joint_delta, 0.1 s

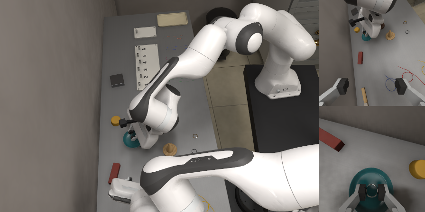R joints 21 53 26 77 108 -24 65, 710 14 866, 60 28 -74, 42 -91 0, 20. L joints -5 1 0 123 54 62 43, 621 295 1072, 16 -70 -70, -95 9 -31, 80. Camera 523 591 1944, 6 -56 -83, -100 -5 -4

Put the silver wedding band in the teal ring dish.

R512506483501491512518480
